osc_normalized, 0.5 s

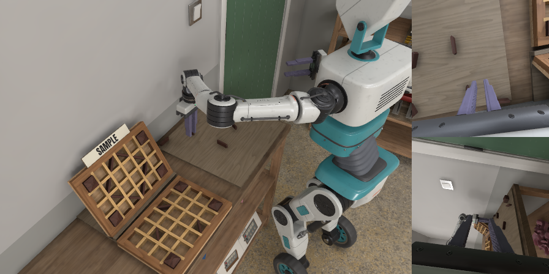R 420 -86 195, 42 91 0, 0 0 -100, 45. L 469 429 76, 1 3 -100, -28 96 3, 19. Base. Camera -425 1073 1070, 57 -46 -68, -63 -78 0

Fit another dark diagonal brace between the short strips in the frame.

[0.000, 0.000, 0.000, 0.000, 0.000, 0.000, 0.30, 0.318, -0.193, -0.080, -0.034, 0.022, -0.214, 0.70, 0.000, 0.000, 0.000]
